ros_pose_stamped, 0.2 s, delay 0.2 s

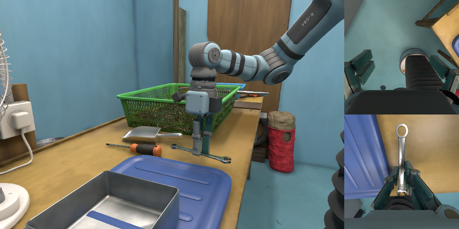R 322 -377 51, 6 4 -100, -81 -58 -7, 13. L 552 212 200, 0 0 -100, 0 -100 0, 120. Camera 571 84 269, -34 -91 -24, -93 36 -1
right_pose: {position: {x: 0.3218, y: -0.3765, z: 0.0509}, orientation: {x: -0.889, y: 0.457, z: -0.018, w: 0.029}}
right_gripper: {position: 0.0131}
left_pose: {position: {x: 0.5521, y: 0.2118, z: 0.1996}, orientation: {x: -1.000, y: 0.000, z: 0.000, w: 0.001}}
left_gripper: {position: 0.1200}

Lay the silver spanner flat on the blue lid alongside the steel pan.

right_pose: {position: {x: 0.3247, y: -0.3747, z: 0.0678}, orientation: {x: -0.889, y: 0.456, z: -0.016, w: 0.030}}
right_gripper: {position: 0.0003}
left_pose: {position: {x: 0.5521, y: 0.2117, z: 0.1996}, orientation: {x: -1.000, y: 0.000, z: 0.000, w: 0.000}}
